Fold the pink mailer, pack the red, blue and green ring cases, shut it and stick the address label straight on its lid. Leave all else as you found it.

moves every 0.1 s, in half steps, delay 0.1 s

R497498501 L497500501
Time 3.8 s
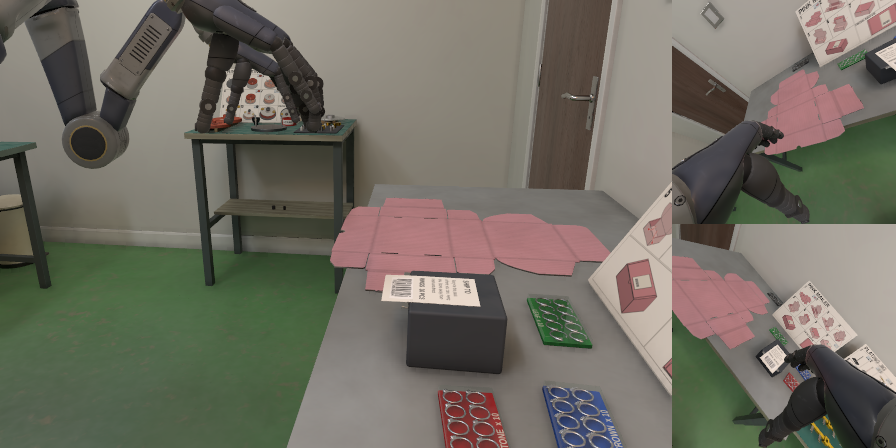C519 R476519394500600500598500517096t515488623i521606624m504606625r487607622l472604602e429506324 L466528484500600500401500483096t515512623i521394624m504394625r487393622l472396602e392537480

Lt500501499i500498499
Lt500508497i500491496m500495498r500498499
Lt499515492i500484491m500490494r500492495l499495497
Lt501520487i500479485m500482487r500485490l499489492
Lt501516487i500484488m500482486r500483488l498483485
Lt500510491i500490490l499487488
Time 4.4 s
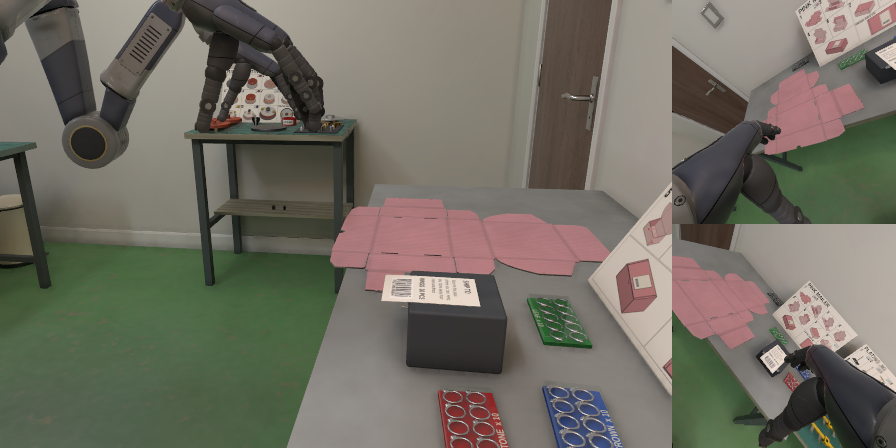C519 R476519394500600500598500517096t515488623i521606624m504606625r487607622l472604602e429506324 L466528484500600500401500483096t515526616i521380617m504383619r487385616l471390599e392537480

Lm500493495r500492494
Lt499501498i500498497r500494495l499496495
Lt500500499l499497496
Rm500498500 Lr500498498
Ri498500500m500481499r500489501l500498501
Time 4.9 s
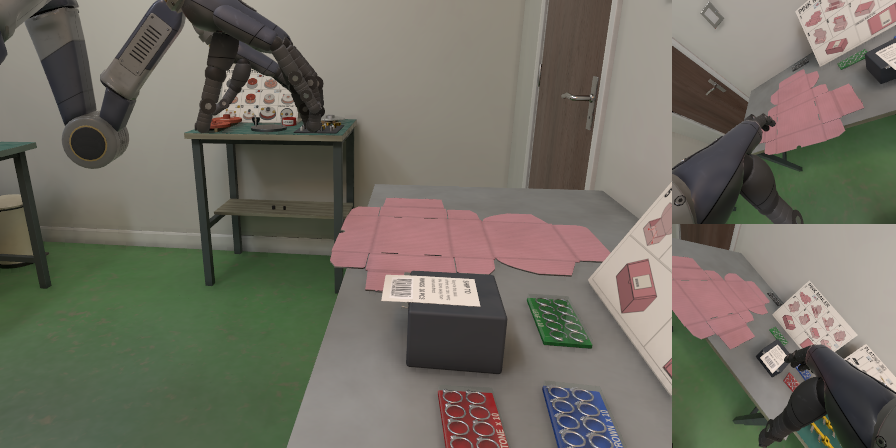C519 R476519394500600500598500517096t515488623i521606624m504606625r487607622l472604602e429506324 L466528484500600500401500483096t515536606i521371607m504370608r487369605l470377586e392537480

Ri496500500m500456485r500458494l502476507
Ri495500500m502446462r502437467l506446496
Rm502460457r503451448l507440468
Ri498500500m502484470l505463455
Rl501490466
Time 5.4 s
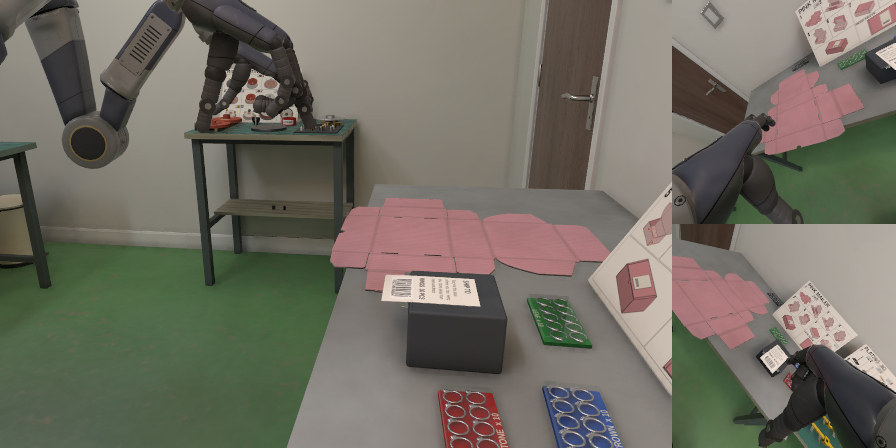C519 R476519394500600500598500517073t515488623i516604624m505547590r489542589l477548596e429506324 L466528484500600500401500483096t515536606i521370607m504369608r487369604l470377586e392537480

Rm500499494l500500486
Rt500501500i500499500m500500496r500501495l500501494 Lt500499501i500501501m500501501r500501501l500499498
R497500501501490498500t500503501i500497501m500500497 L501498496500510500500
R497502503501476498500t500512503i500489503m500500497r500500498l501500498 L509496488500526500500m500502501l500499499
R496504505503466499500t500510503i500491503r500500499l501500499 L512496485500534500500t500499501r500502501
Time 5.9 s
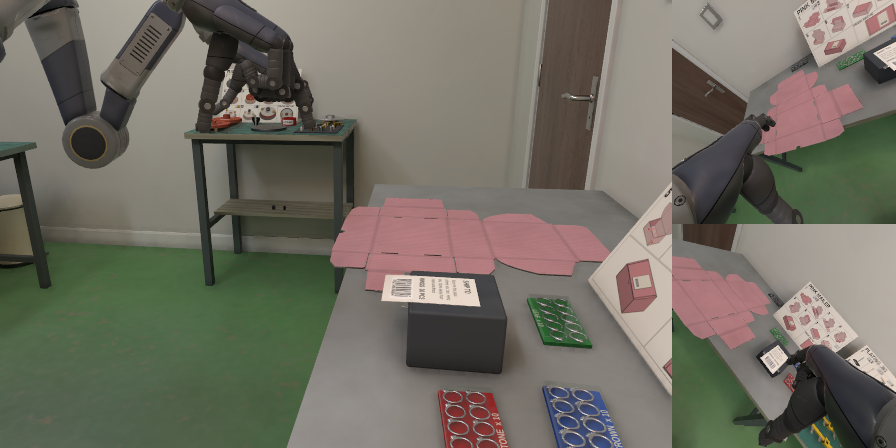C519 R476519394500600500598500520070t515489623i515604624m506544575r490541567l478539560e428507324 L466528484500600500401500486096t515536607i521371608m504370609r487370605l470378587e392537480

R497504507503464499500t500502500i500498500m500499500 L515496484500536500500t500495504i500502502m500502501r500502502l500499499
R497504507503464499500t500498500i500501500m500500501 L515496484500536500500t500498501i500501500m500501500r500502502
R496504505503464499500t500508501i500492501m500500499r500500498l500501499 L514496486500536500500t500494504i500504502m500503501r500502502l501501502
R496504505503464499500t500501500i500502499m500500501r499500500l500501500e482496487 L512498485500538500500t500501499i500500501m500499500
R497502507501464498500i500503498m500500501r500500501l500500501 L512498485500538500500t500496503i500503502m500501501r500502502l501502502
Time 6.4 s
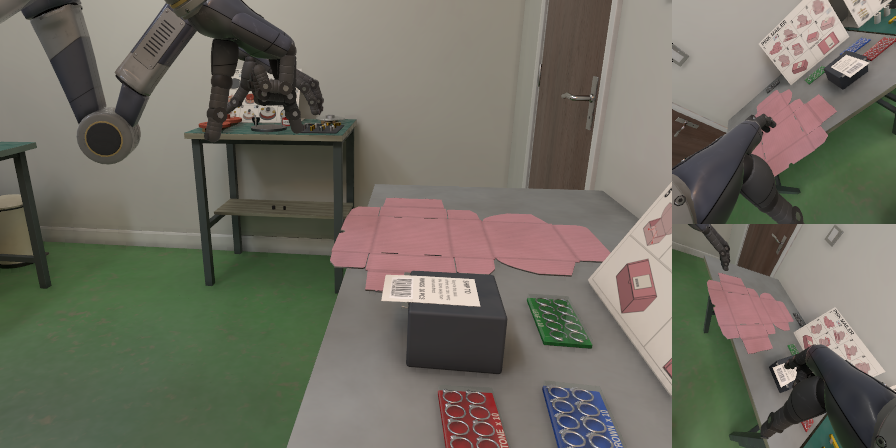C519 R476520395501600502586498552056t515498626i515594627m506543574r490540566l479539559e421508320 L470527479499600501402499520096t515532609i521374609m504373610r487372607l470377586e398535482

R498504506501464496500t500497498i500503498r500500501 L513496483500536500500t500501501i500501502m500502503
R498504506503464497500t500500499i500498499 L515496484500536500500t500498502i500502501m500501501r500502502l500501502
R495504507503464499500t500502499i500495500 L514496486500536500500t500492505i500505503m500503502l500501501
R496504505503464499500t500504500 L512496485500536500500t500500501i500500501m500501500r500502502l501502502
R497504507503464499500t500505500i500496497 L513496483500536500500t500498501i500502501m500502501r500502501
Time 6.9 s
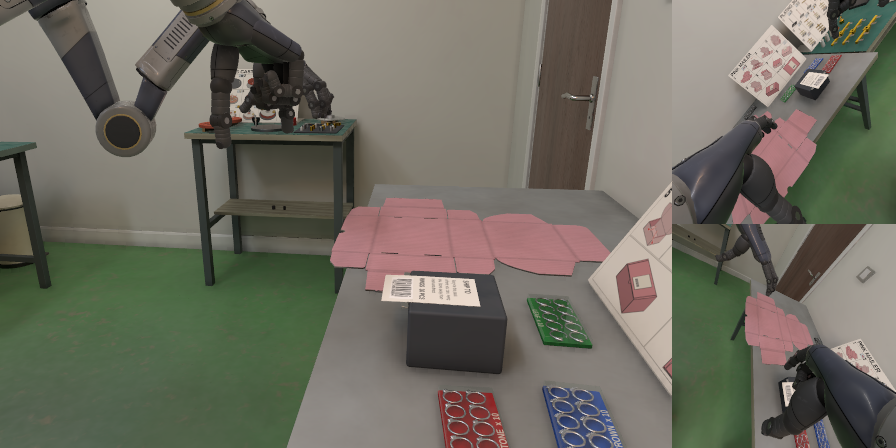C519 R476521397501600504563496578054t515498624i516592625m506543575r490540566l479539560e419507319 L475527475499600502416499553096t515528613i521377612m504374612r487375610l471380590e405532484

R497502507503464499500t500505498i500496496 L515496484499536502500t500503498i500501501m500503503r500502501
R497502507501464498500t500505496i500496494e515488499 L514496486499536502500t499500500m500500501l500499499
R496504505501464498500t500505494e517488500 L514496486498536499500t500492504i500504502m500501500r500502502l499500500
R496504505503464499500t500507501i500494500m500500499r500500499l500500499 L512498485498536499500t500499501i500498499m500500501l499500500
R497504507503464499500t499499500i499498495m501500500 L513498483500536500500t500496502i500503502m500504502r500502502l500501501
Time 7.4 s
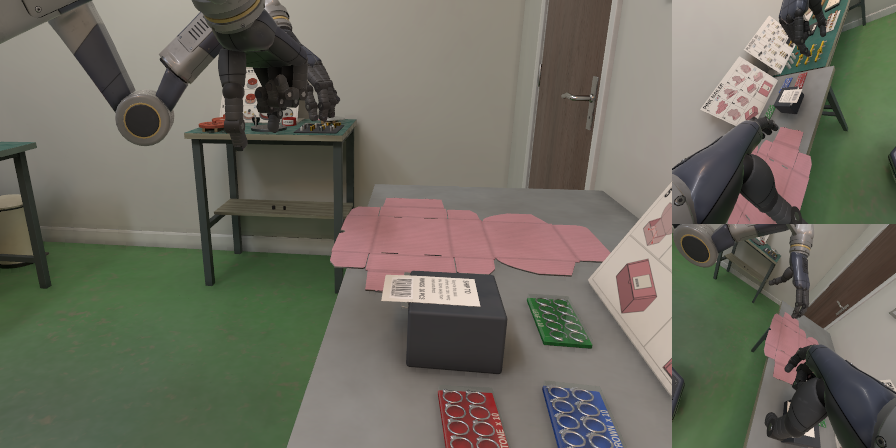C519 R475523399501600506532494595042t516507621i516585619m506543575r490540566l479539560e422505319 L479526470499600502439498580096t515526615i521380614m504377614r487378612l472383592e413528487

R497504507501464498500t500502494i500497492m501500500 L513496483500536500500t500502499i500501502m500503503
R497504507503464499500t500502490m500500501 L512496485500536500500t500497502i500501501m500501500r500502501
R496504505503466499500t500503492i501497493m499500500l500500501 L515496484500536500500t500489504i500503501m500502500
R496504505501466498500t500504492r500500501 L513496483500536500500t500499500i500501500m500501500e529470526
R496502505501474498500t500504498i500497499 L508496490500526500500t500495502i500505503m500503502e518476530
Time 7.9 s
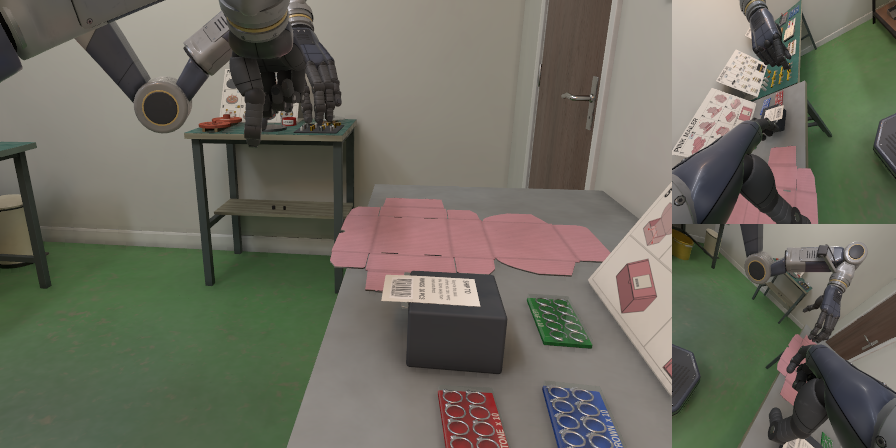C519 R475524400499600509498491600035t515512613i516580611m506543575r490540566l479539559e427504321 L484525466499600502471497596096t515520618i521381616m504380616r488381614l472384594e422522488

R497500503500488500500t500508499i500494499m500500497r500500498l501500498 L503498499500510500500t500490504i500508504m500504502
R497498503t500502498i500500499m501500500r500500499l501500500 Lt500503499i500498499m500498500
Rt500502500i500498499m501500500l500500499 L496498500t500509497i500496499m500499501
Rt501498498i500503500m500500502r500500501l500500501 Lt500511495
Li500499500
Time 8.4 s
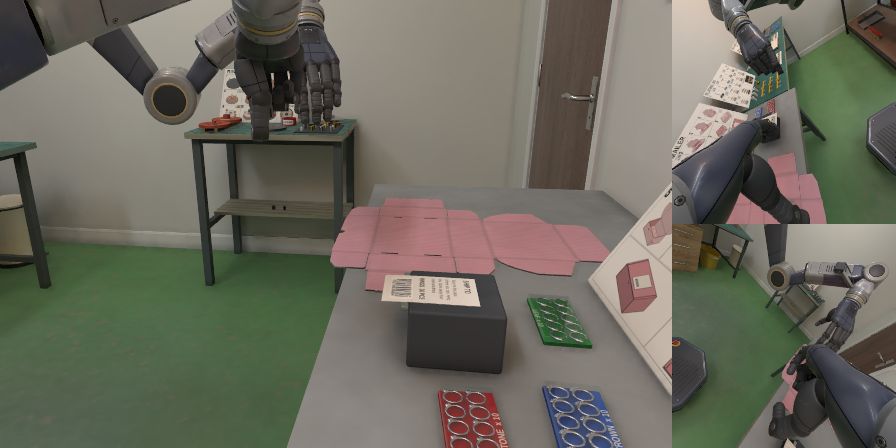C519 R475524401499600509486491599027t516518609i516576608m507543574r490540565l479539559e430503322 L485525464499600503482497598096t515519618i521383617m504381617r488381614l472384594e424519492

Lt500502499
R496500500t500499499 L497498503
hold
hold
R497498501
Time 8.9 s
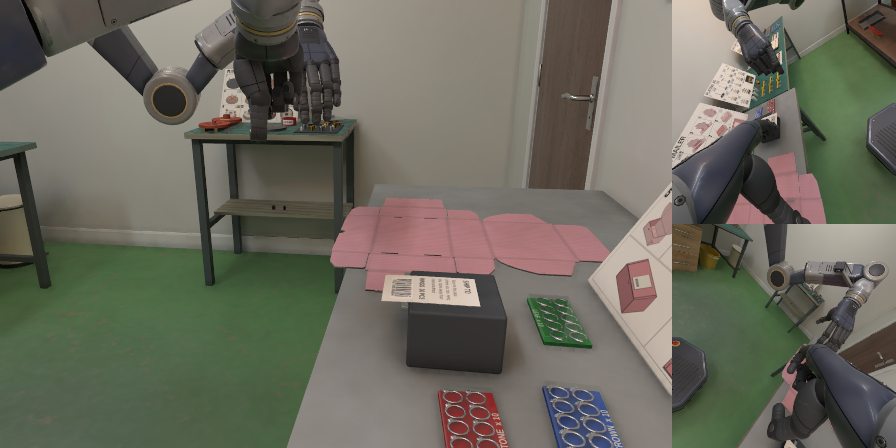C519 R475525401499600509486491599029t516516607i516578608m506543575r490540566l479539560e430503322 L485525464499600503482497598096t515524616i521382617m504382618r488381614l472384594e424519492

hold
B500501500
B503505497
B507512493
B511521489
B515529485
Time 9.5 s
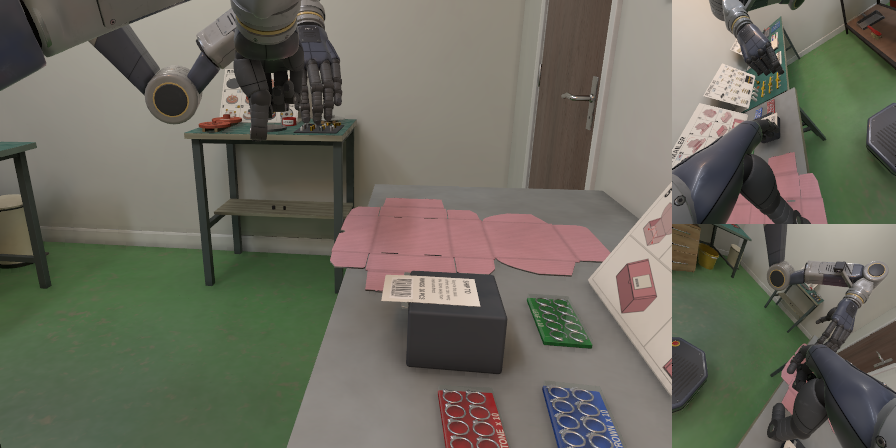C519 R475524401499600509487491599030t516516607i516578608m506543575r490540566l479539560e430503324 L486525465499600503483497599096t515524616i521382617m504382618r488381614l472384594e426519494

B520537481
B523543478
B526548475
B529552472
B531556470
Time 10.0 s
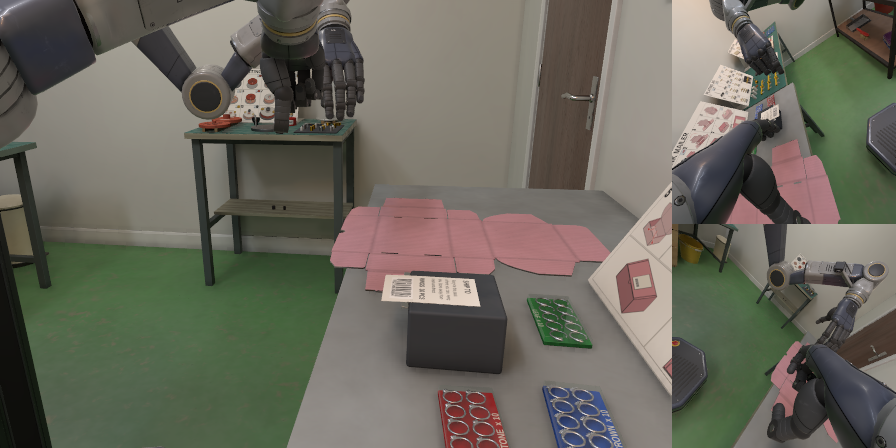C519 R481524417500600509495491599030t516516607i516578608m506543575r490540566l479539560e431503342 L497525479499600503491497600096t515524616i521382617m504382618r488381614l472384594e439519512

B532558469
B533559469
B533559469
B531558470
B530555471
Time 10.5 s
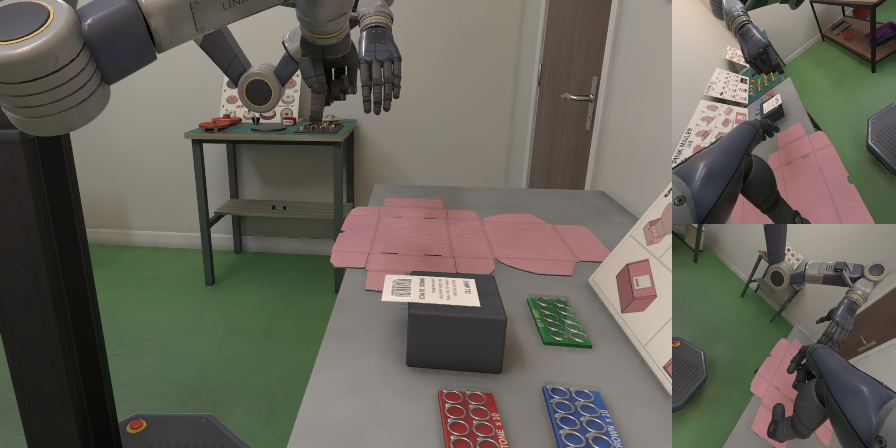C519 R493524437501600509507491599030t516516607i516578608m506543575r490540566l479539560e434503369 L516525497500600503503497600096t515524616i521382617m504382618r488381614l472384594e462519537

B528551473
B525547475
B522541478
B519534482
B515527486
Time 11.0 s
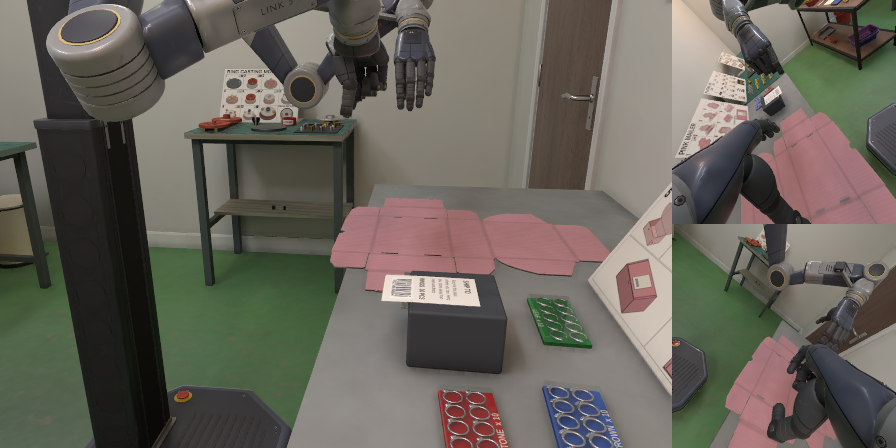C519 R505524454501600508517491598030t516516607i516578608m506543575r490540566l479539560e438503392 L533525512500600503513497599096t515524616i521382617m504382618r488381614l472384594e483519556

B510519490
B506511494
hold
hold
hold
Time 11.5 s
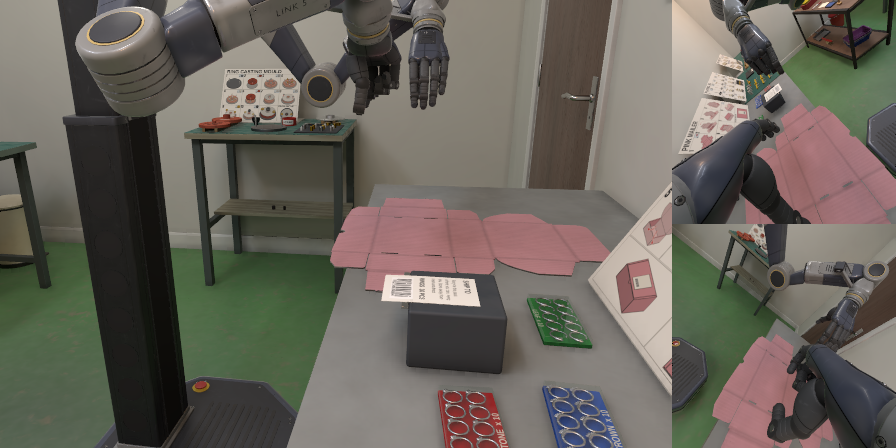C519 R509524459502600508520491598030t516516607i516578608m506543575r490540566l479539560e441503399 L540525516500600503516497599096t515524616i521382617m504382618r488381614l472384594e491519562

hold
hold
hold
hold
hold
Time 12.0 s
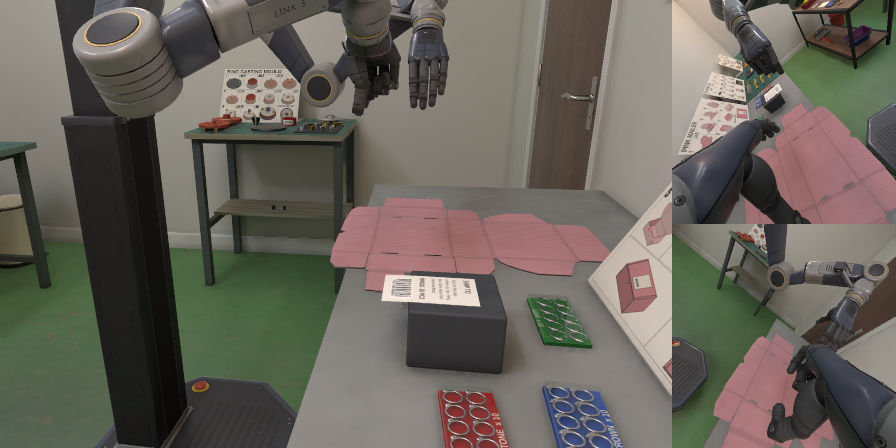C519 R509525458502600509520491598030t516516607i516578608m506543575r490540566l479539560e441503399 L539525515500600503516497599096t515524616i521382617m504382618r488381614l472384594e491519561

hold
R497500501 L497500501
R499508502e504510501 L499510502e502508501
R499522502e504522501 L499522502e502522501
R499534502e503534499 L497534501e503534499
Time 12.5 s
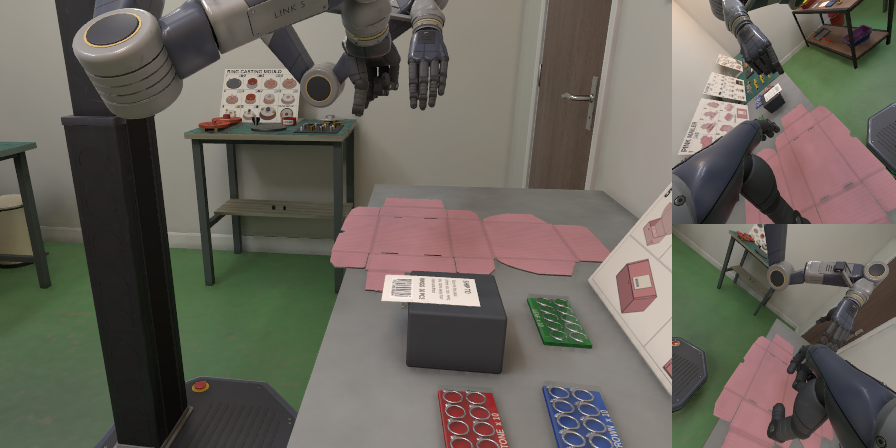C519 R509525458502600509520491598030t516516607i516578608m506543575r490540566l479539560e441504399 L539526515500600503516497599096t515524616i521382617m504382618r488381614l472384594e491520561

R497544501e502542501 L497542501e500542500
R497552501e499548504 L497552501e496546500
R497546501e499544502 L499548502e497542501
R497538501e502540501 L499540502e500538500
R497538501e502538501 L497536503e503538499
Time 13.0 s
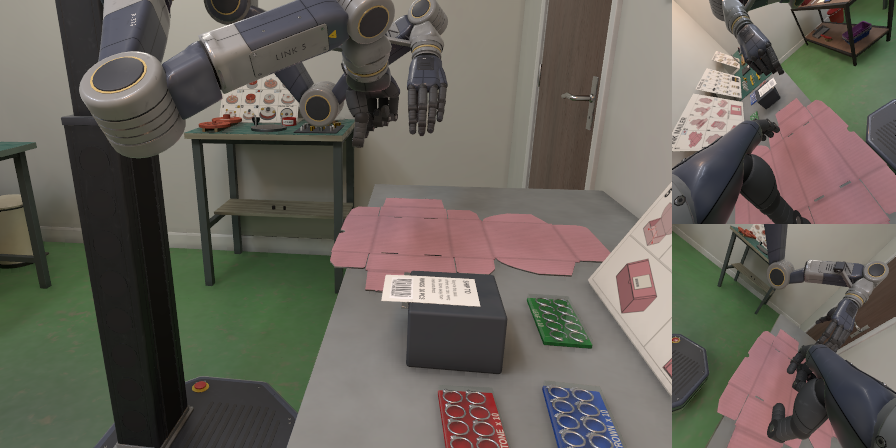C519 R509538458502600509520491598030t516516607i516578608m506543575r490540566l479539560e440516400 L539538515500600503516497599096t515524616i521382617m504382618r488381614l472384594e490531562

R497540503e502540501 L497538503e500540500
R499538502e504540500 L497540501e502540501
R499538502e504540500 L497540501e503540499
R497540501e503540499 L499540502e503540499
R497540501e502540501 L499540502e503540499
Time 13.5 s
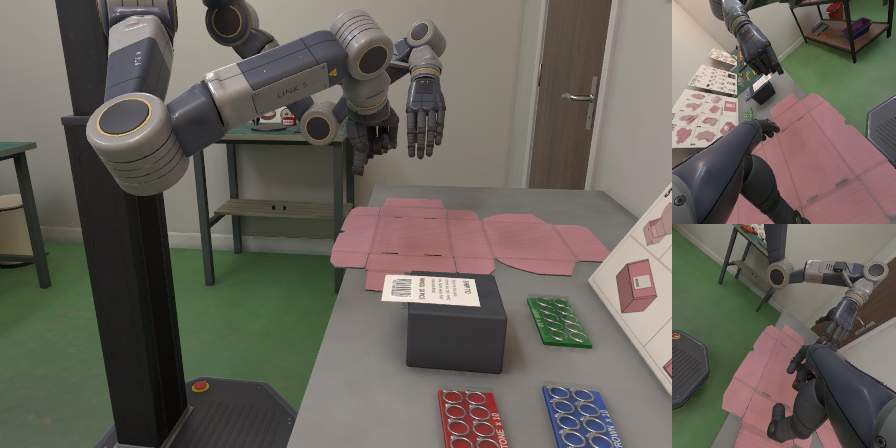C519 R509548458502600509520491598030t516516607i516578608m506543575r490540566l479539560e440527400 L539548515500600503516497599096t515524616i521382617m504382618r488381614l472384594e490543562

R497540501e502540501 L497540501e502540501
R499540502e504540501 L497538501e502540501
R499536502e504538500 L499536502e503538499
R497526501e505534498 L499528502e507534498
R497514501e505522498 L497516501e507522498
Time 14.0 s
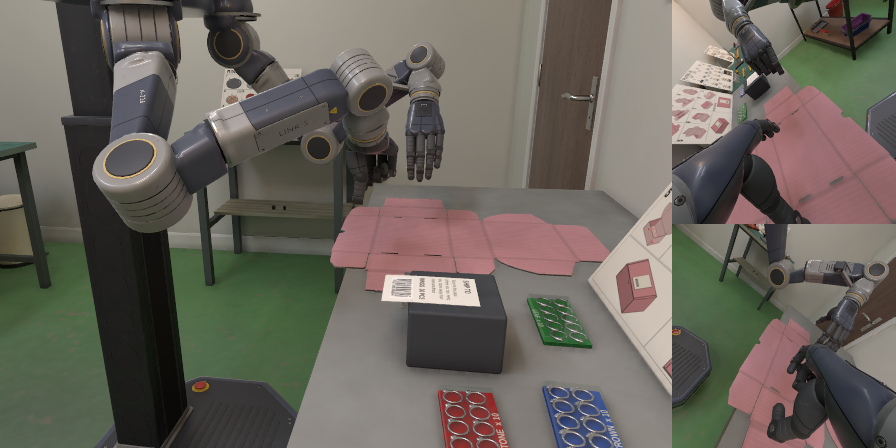C519 R509560458502600509520491598030t516516607i516578608m506543575r490540566l479539560e440538400 L539561515500600503516497599096t515524616i521382617m504382618r488381614l472384594e491554562

hold
L497498501
hold
hold
hold
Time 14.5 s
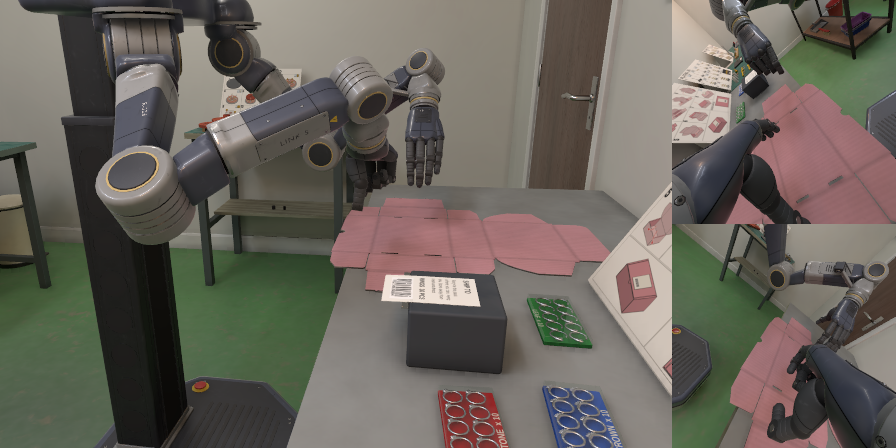C519 R509562458502600509520491598030t516516607i516578608m506543575r490540566l479539560e441541399 L539563515500600503516497599096t515524616i521382617m504382618r488381614l472384594e491557561

Le505498510
Le509492533
L499498502e513486550
Le513482556
Le513478556
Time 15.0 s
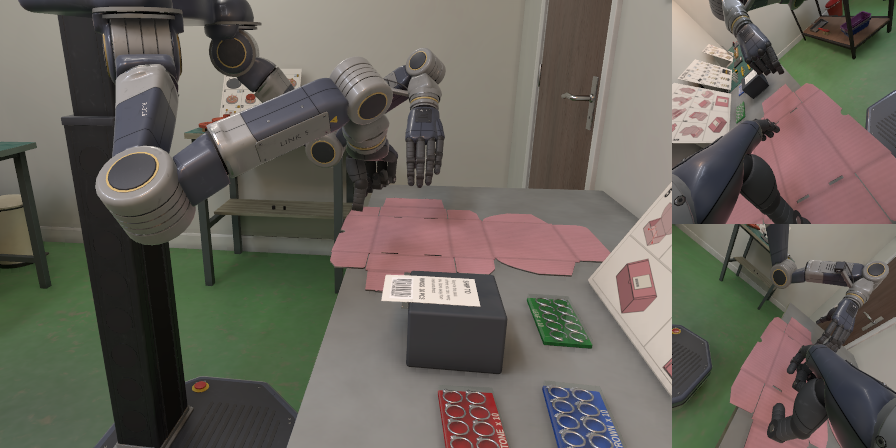C519 R509562458502600509520491598030t516516607i516578608m506543575r490540566l479539560e441541399 L539563515500600503516497599096t515524616i521382617m504382618r488381614l472384594e493555568

Le513474556
Le516470555
Le516464555
Le514458552
Le515454551
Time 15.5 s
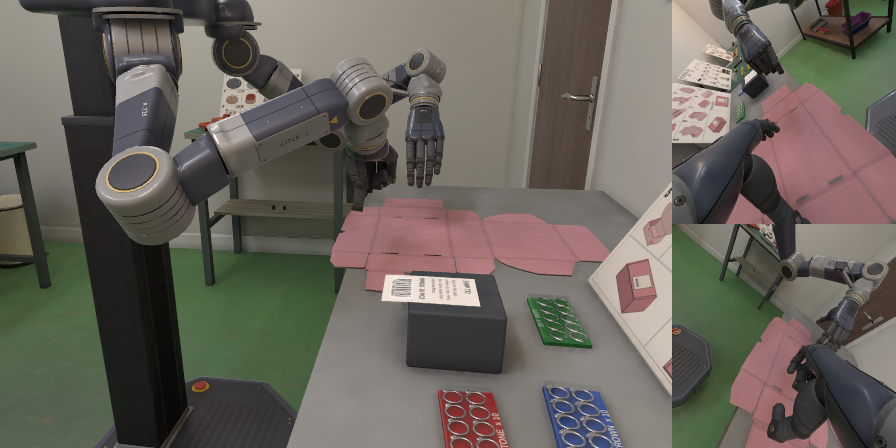C519 R509562458502600509520491598030t516516607i516578608m506543575r490540566l479539560e441541399 L539563515500600503516497599096t515524616i521382617m504382618r488381614l472384594e497547583

Le516450549
Le515444546
Le514438542
Le512436537
Le512432530
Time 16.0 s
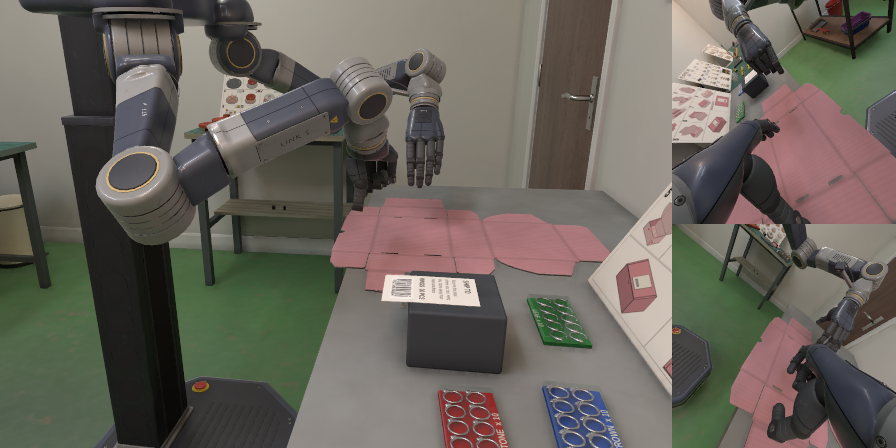C519 R509562458502600509520491598030t516516607i516578608m506543575r490540566l479539560e441541399 L539563515500600503516497599096t515524616i521382617m504382618r488381614l472384594e501532597

Le512428526
R497500501 Le513426518
Le511426511
Le507450505
hold
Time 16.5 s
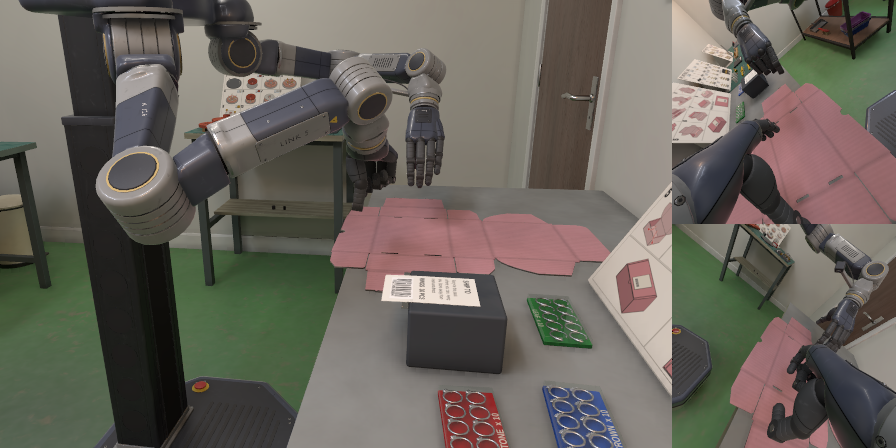C519 R509562459502600509520491598030t516516607i516578608m506543575r490540566l479539560e441541399 L539563515500600503516497599096t515524616i521382617m504382618r488381614l472384594e504512603

hold
hold
hold
Re499484491
Re497456475
Re496438466
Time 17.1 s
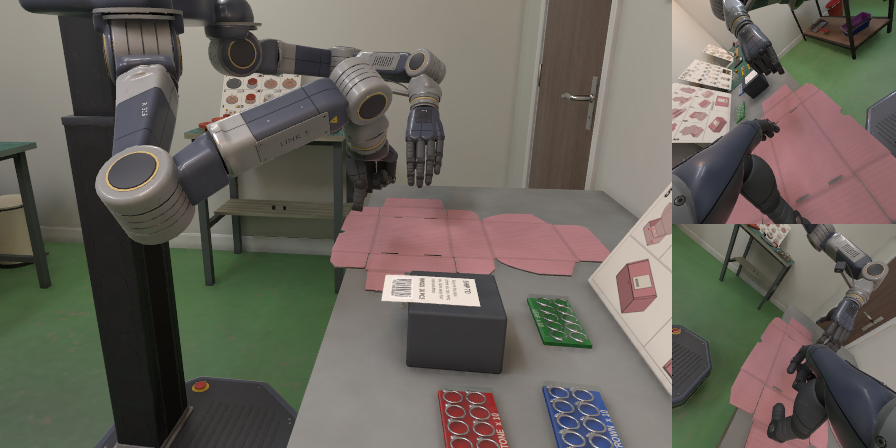C519 R509562459502600509520491598030t516516607i516578608m506543575r490540566l479539560e441540398 L539563515500600503516497599096t515524616i521382617m504382618r488381614l472384594e504510603

Re499432468
Re500432472
Re502430477
Re503424480
Re508426486
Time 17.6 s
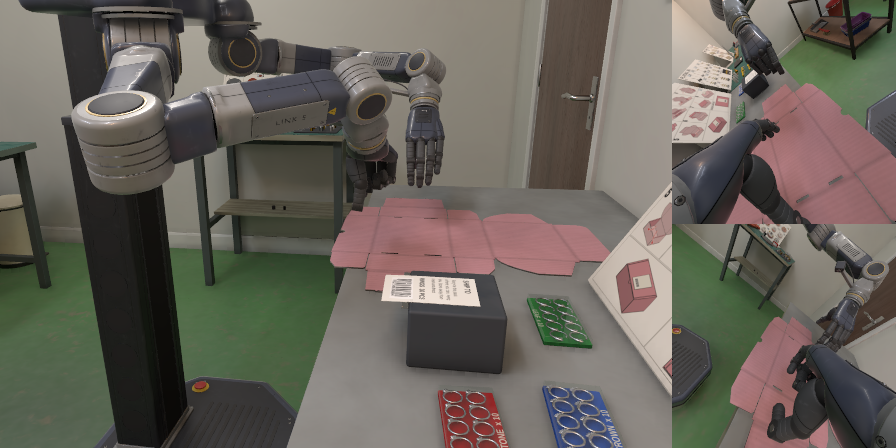C519 R509562459502600508520491598030t516516607i516578608m506543575r490540566l479539560e440521390 L539563515500600503516497599096t515524616i521382617m504382618r488381614l472384594e504510603

Re508452495
hold
hold
hold
hold
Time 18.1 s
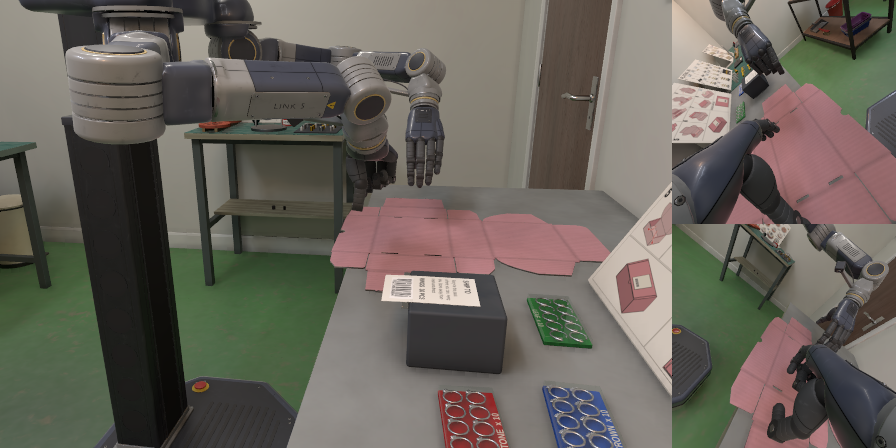C519 R509562459502600509520491598030t516516607i516578608m506543575r490540566l479539560e440510388 L539563515500600503516497599096t515524616i521382617m504382618r488381614l472384594e504510603

R485538505e493520502 L495542502
R476576508e488538504 L492584503
R481590506e491546507 L494596504
R490586503e496546509 L497586503
R497552503e502528507 L496564500
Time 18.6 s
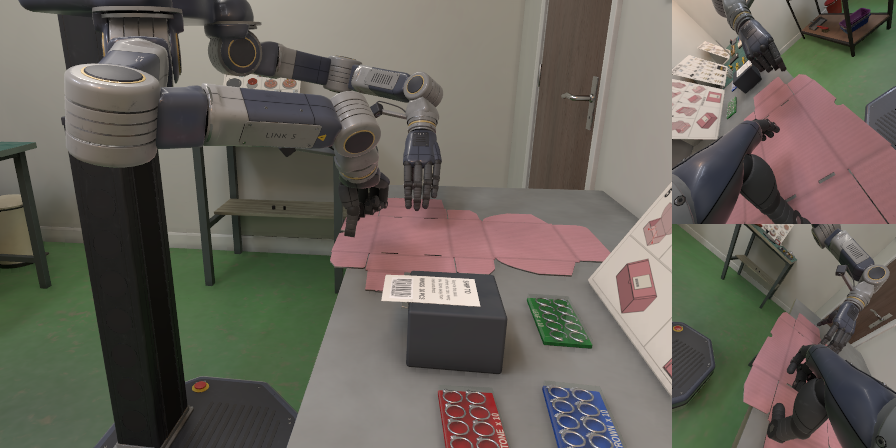C519 R506576459501600509520491598030t516516607i516578608m506543575r490540566l479539560e438517389 L539577516500600503516497599096t515524616i521382617m504382618r488381614l472384594e503517603

R497516501 L496540500
L497528501
L497528503
L497538503
L497544501506502500500
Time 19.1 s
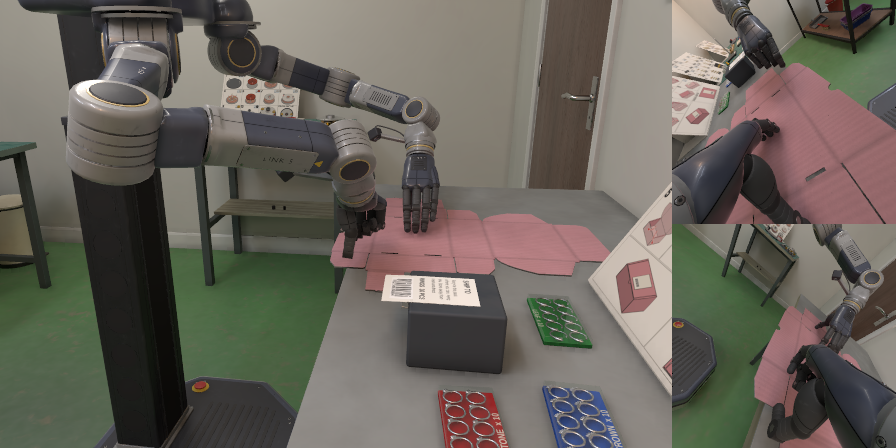C519 R505583460502600509520491598030t516516607i516578608m506543575r490540566l479539560e438521390 L538588516501600500516500599096t515524616i521382617m504381616r488381614l472384594e501524602

L497544501m499501503
Lt500499500
Lt499496502i500502501m499497500
R504500500 Lt499492503i500504501m499498500
Lt500488505i500506502m499499501
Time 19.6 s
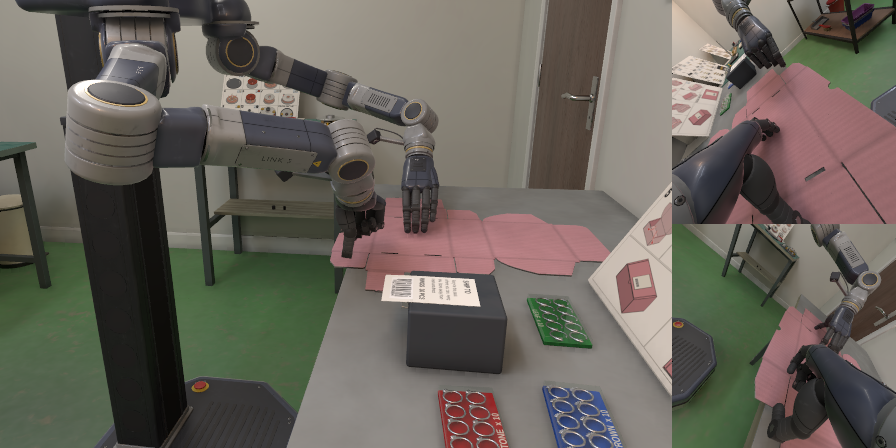C519 R505583460502600509520491598030t516516607i516578608m506543575r490540566l479539560e438521390 L539588515502600498516501599096t516526615i521382617m505382615r488381614l472384594e501526602

Lt500484506i500508503m499500502
R504500500 Lt500479508i500511505m499501503
R508500497 Lt500477508i500512505m499502503
Lt500476508
L497542503
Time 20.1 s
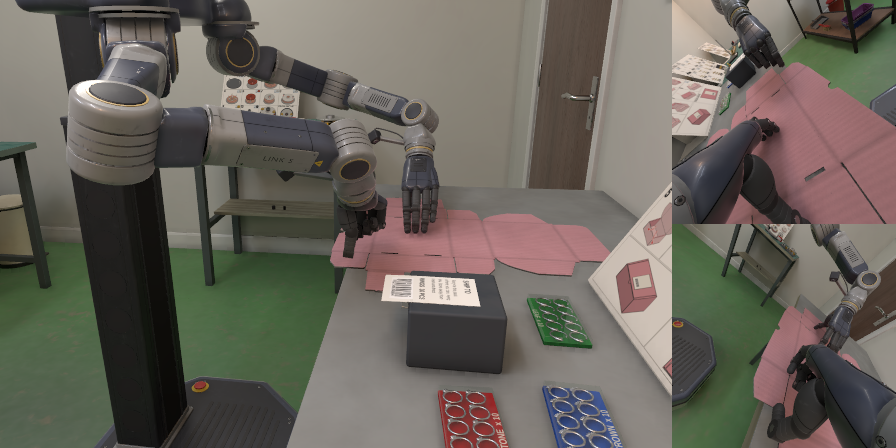C519 R505583460502600509520491598030t516516607i516578608m506543575r490540566l479539560e438521390 L539588515501600499516501599096t515525615i521382616m505381614r488381614l472384594e501526602

hold
hold
R503522499 Li500513505
R504542501
R505542504
R505530508
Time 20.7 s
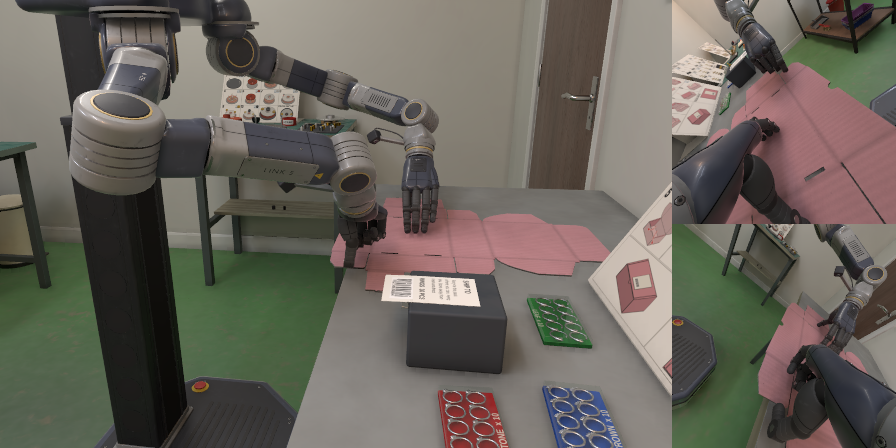C519 R505588460502600509520491598030t516516607i516578608m506543575r490540566l479539560e439524391 L539588515501600499516501599096t515524615i521382616m505381614r488381614l472384594e501526602

R505516515e512500502
R506508519
R505508515
R502510511
hold
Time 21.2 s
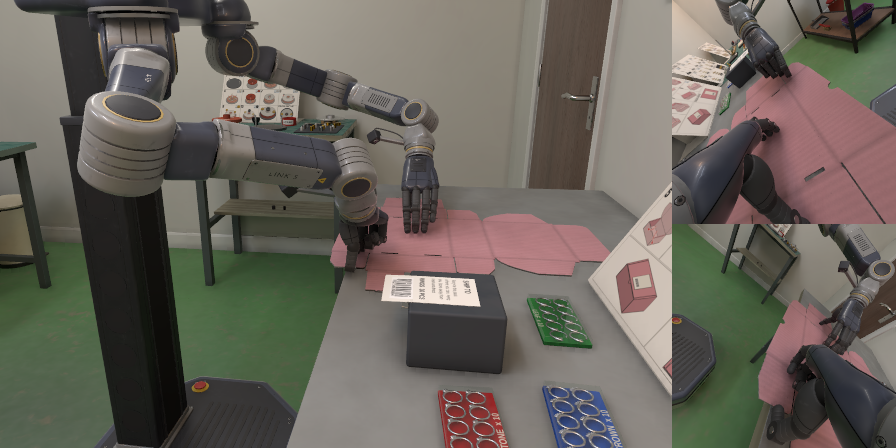C519 R506590462502600508520492598032t517514607i516578608m506543575r490540566l479539560e441524391 L538588515501600499516501599096t515524615i521382616m505381614r488381614l472384594e501526602

Rt499503499
R503508510
R502498507511498500500t499504499
R502488507522500498500
R503476510529500496500
R504468517532500495500t499505498
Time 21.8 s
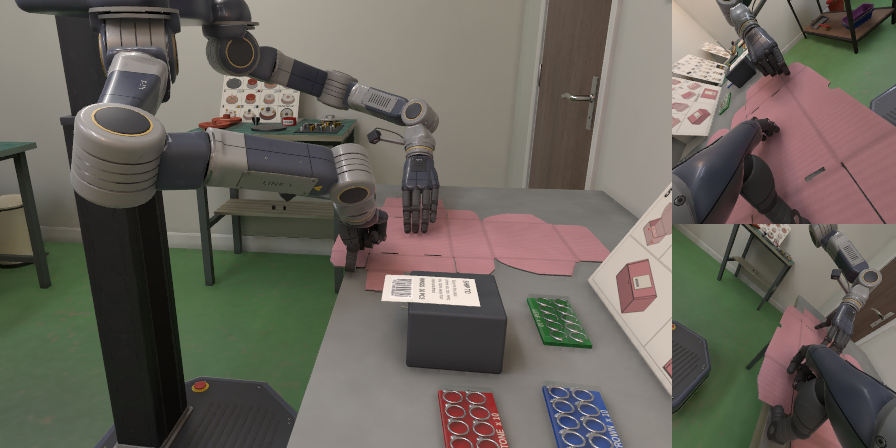C519 R506588462504599517520483596032t516514608i516578608m506543575r490540566l479539560e438527392 L539588515501600499516501599096t515524615i521382616m505381614r488381614l472384594e501526602

R505464526527500495500
R506462536518498496500t499504499i500499500e499510504
R509464555502498501500t499506499i500496499m500500498r500500499l500500499e529482496
R513474569488498504500t500509499i501494498m500500497r500500497l500500497e558460494
R513492578478498507500t499507500i501497499m500500497
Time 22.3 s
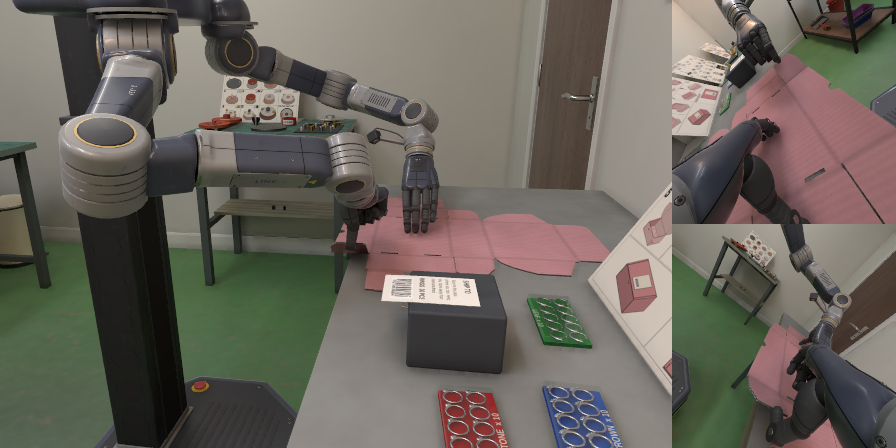C519 R507577467507596527520472594033t517512608i516575607m506543574r490540565l479539559e435530392 L538588515501600499516501599096t515524615i521383617m505382615r488381614l472384594e501526602

R514516582476498508500i500499500m500500497r500500497l501501498
R513538580481498506500r500501498
R515532563489500502500t500505498i500498500m500500498l500501499
R510528547t500505498i500497500e547496524 Lt501479507i500511504
R507536537i500497500
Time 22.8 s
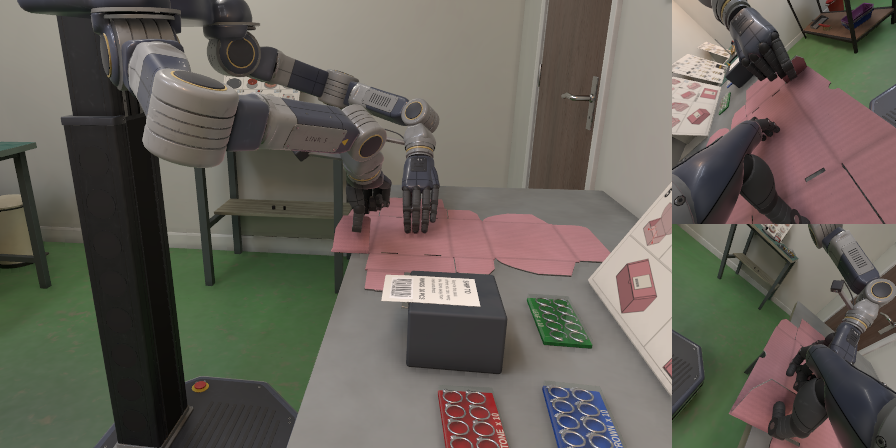C519 R510581485502600508519492598023t516519607i517572607m506544570r490541562l479540556e457518396 L539588515501600500516500599096t515523616i521382616m505382614r488381614l472384594e501525602

R507544528t500503499i500498500 Lt501481507
R506538517t500503500i500498500 Li500511505
R503498499500500500500t501504499i501496499 Lt501480507
R501454481t501504499e489470483
R500434472t501502500i500499500m500500501r500500501l501499501e484460479
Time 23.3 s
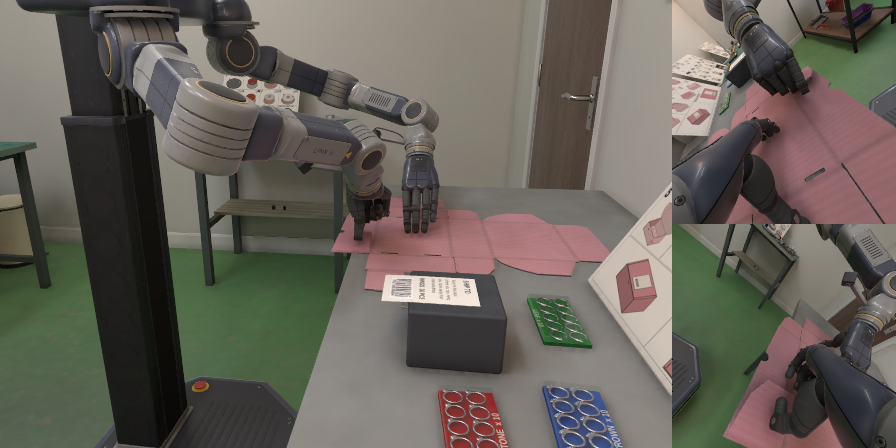C519 R510585489502600509519491598016t517525605i518567606m506543569r490541562l478540556e462521400 L539588515501600500516500599096t515523616i521383617m505382614r488381614l472384594e501525602

R502432471t500497501i499505501m500500503r500500502l500500502e482462480 Lt501482507i500510504m499501502
R510438467t499493501i498508501m500500505r500499503l500500502
R524448460t499495501i499505501r500499503l500500502 Lt501483507i500509504
R549472448t499495501i499504501r500500502 Lt501483506
R575496436i500503500e511504506 Lm499500502
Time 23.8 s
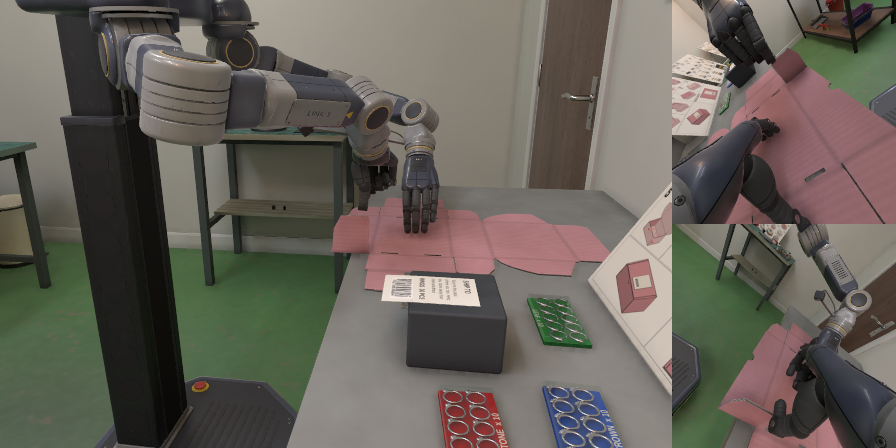C519 R513568480503600509520491598023t516520606i517573607m506543574r490540565l478540558e457513395 L539588515501600500516500599096t515523617i521383617m505382615r488381614l472384594e501525602

R587508432l500499501 Lt501484506
R590510431t500498500i500502500
R589512433e538510525
R589514435t500498500i499502500e544500530
R589522440 Lt500485506
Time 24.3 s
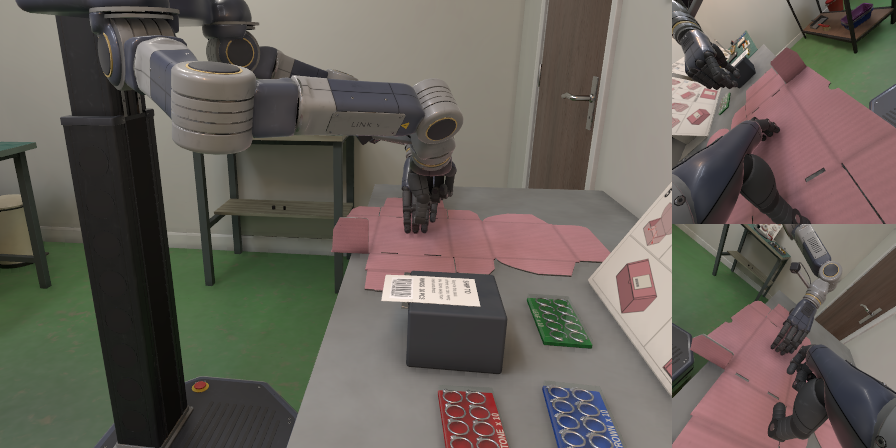C519 R537570461502600509519491598028t516517607i516577607m506543574r490541566l478539560e464515399 L539588515501600500516500599096t515523616i521383617m505382615r488381614l472384594e501525602

R589534446i500501500 Li500508503
R580556464
R570570479
R542554490
R517524496 Lt500483506i500508504
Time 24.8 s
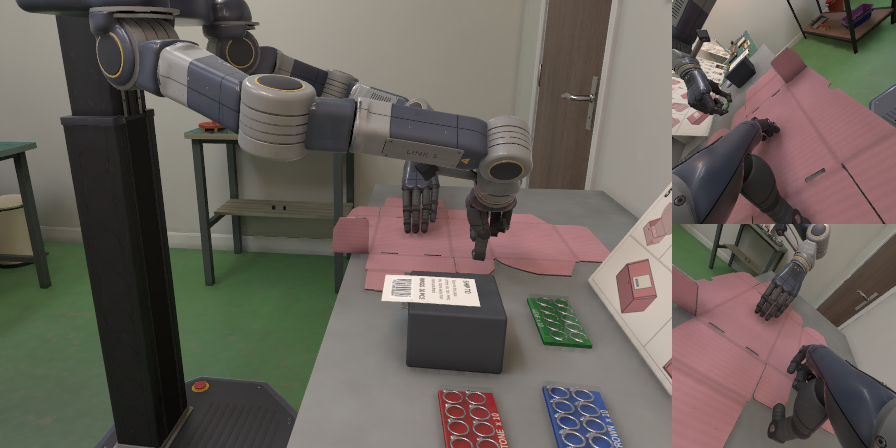C519 R557582451501600509519490598030t516516607i516578607m506543574r490541566l478539560e480520415 L539588515501600500516500599096t515524617i521383617m505382615r488381614l472384594e501525602

hold
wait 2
Lt500485505
hold
R503504499
hold
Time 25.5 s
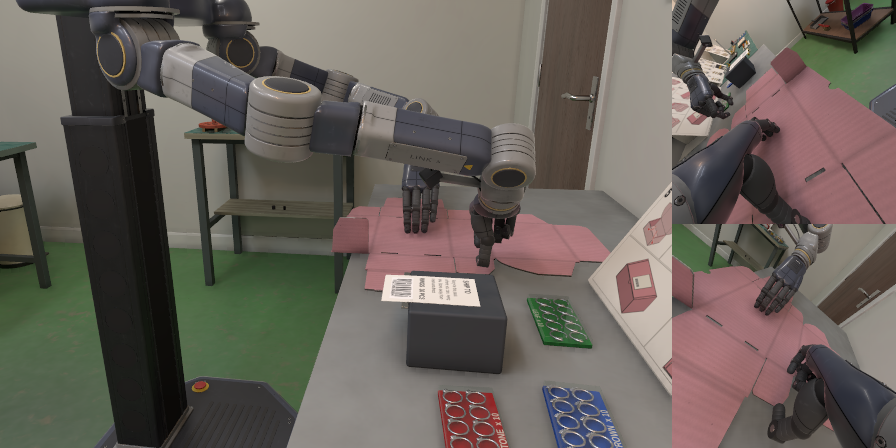C519 R558584451502600509519491598030t516516607i516578607m506543574r490541566l478539560e481521417 L539588515501600499516500599096t515523616i521382617m505382615r488381614l472384594e501525602

Lt500486506i500508503
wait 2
R500522500
R501540503e504512512
R503540508 Lt500484506
R505528510500502500500
R505516515
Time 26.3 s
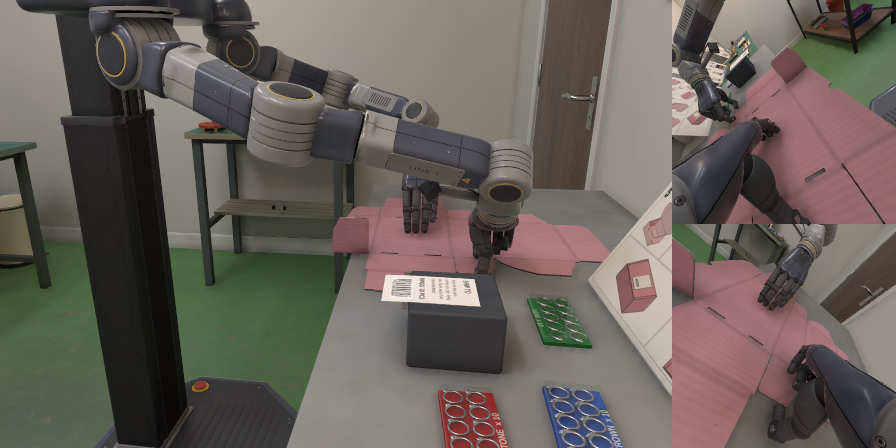C519 R558590452502600509520491598030t516516607i516578607m506543574r490541566l478539560e482523419 L539588515501600499516500599096t515524616i521383617m505382615r488381614l472384594e501525602

R504512518
R503510516
hold
Rt501502500
hold
